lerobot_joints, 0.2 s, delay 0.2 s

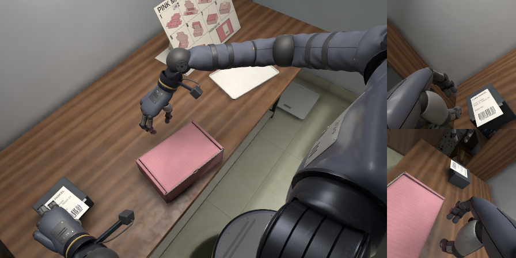R joints 54 17 -64 78 70 -62 -28, 548 33 925, 0 -1 -100, 23 97 -1, 40, tips 15 19 124, 24 74 125, 6 74 125, -10 40 66, -21 39 59. L joints -17 45 8 114 13 -28 34, 522 407 972, 56 4 -83, -83 -5 -56, 27, tips 15 -26 124, 23 -68 125, 6 -68 125, -10 -40 66, -21 -39 59. Torso joints 790. Base. Camera 136 355 1648, 36 -43 -83, -78 -63 -2
{"right_j1.pos": 53.8, "right_j2.pos": 17.0, "right_j3.pos": -63.9, "right_j4.pos": 78.3, "right_j5.pos": 69.9, "right_j6.pos": -61.8, "right_j7.pos": -28.2, "right_grip.pos": 42, "right_thumb_x.pos": 15.2, "right_thumb_y.pos": 19.0, "right_thumb_z.pos": 124.5, "right_index_x.pos": 23.7, "right_index_y.pos": 74.3, "right_index_z.pos": 125.2, "right_middle_x.pos": 6.2, "right_middle_y.pos": 74.4, "right_middle_z.pos": 125.0, "right_ring_x.pos": -9.8, "right_ring_y.pos": 39.9, "right_ring_z.pos": 65.7, "right_little_x.pos": -20.9, "right_little_y.pos": 39.3, "right_little_z.pos": 59.3, "left_j1.pos": -17.4, "left_j2.pos": 44.7, "left_j3.pos": 7.5, "left_j4.pos": 114.2, "left_j5.pos": 12.8, "left_j6.pos": -28.2, "left_j7.pos": 34.1, "left_grip.pos": 28, "left_thumb_x.pos": 15.0, "left_thumb_y.pos": -26.0, "left_thumb_z.pos": 124.2, "left_index_x.pos": 23.3, "left_index_y.pos": -68.2, "left_index_z.pos": 125.3, "left_middle_x.pos": 6.0, "left_middle_y.pos": -67.5, "left_middle_z.pos": 124.9, "left_ring_x.pos": -9.6, "left_ring_y.pos": -39.8, "left_ring_z.pos": 65.9, "left_little_x.pos": -21.4, "left_little_y.pos": -38.6, "left_little_z.pos": 59.4, "t1.pos": 789.6, "forward.pos": 0.0, "left.pos": 0.0, "turn_left.pos": 0.0}

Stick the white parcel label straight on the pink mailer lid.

{"right_j1.pos": 53.8, "right_j2.pos": 17.1, "right_j3.pos": -63.9, "right_j4.pos": 78.6, "right_j5.pos": 69.9, "right_j6.pos": -61.8, "right_j7.pos": -28.1, "right_grip.pos": 42, "right_thumb_x.pos": 15.3, "right_thumb_y.pos": 19.6, "right_thumb_z.pos": 125.0, "right_index_x.pos": 23.6, "right_index_y.pos": 74.5, "right_index_z.pos": 125.1, "right_middle_x.pos": 6.1, "right_middle_y.pos": 74.7, "right_middle_z.pos": 124.7, "right_ring_x.pos": -9.9, "right_ring_y.pos": 40.0, "right_ring_z.pos": 65.8, "right_little_x.pos": -21.5, "right_little_y.pos": 39.4, "right_little_z.pos": 59.4, "left_j1.pos": -19.1, "left_j2.pos": 42.2, "left_j3.pos": 7.7, "left_j4.pos": 112.6, "left_j5.pos": 11.0, "left_j6.pos": -21.7, "left_j7.pos": 33.1, "left_grip.pos": 28, "left_thumb_x.pos": 15.1, "left_thumb_y.pos": -25.4, "left_thumb_z.pos": 124.2, "left_index_x.pos": 23.3, "left_index_y.pos": -68.2, "left_index_z.pos": 125.3, "left_middle_x.pos": 6.0, "left_middle_y.pos": -67.7, "left_middle_z.pos": 125.0, "left_ring_x.pos": -9.7, "left_ring_y.pos": -39.7, "left_ring_z.pos": 65.8, "left_little_x.pos": -21.2, "left_little_y.pos": -38.5, "left_little_z.pos": 59.1, "t1.pos": 789.5, "forward.pos": 0.0, "left.pos": 0.0, "turn_left.pos": 0.0}
